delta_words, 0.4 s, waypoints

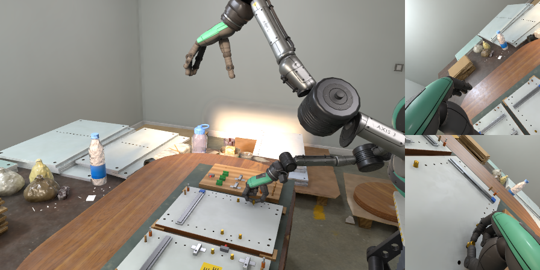R 221 666 1077, -6 100 1, -98 -7 18, 0, tips 18 35 106, 19 56 108, 7 44 65, -10 42 58, -22 41 52. L 28 116 852, 0 100 0, 90 0 -44, 96, tips 15 12 123, 21 -106 124, 4 -106 125, -13 -107 122, -28 -104 102. Base. Camera 884, 1 33 94, 100 -2 0

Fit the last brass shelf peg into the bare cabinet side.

R right 2 down 15 tipaway 0 open 1t500504499i500496498m500500500r500500500l500500500 L right 0 B500500500
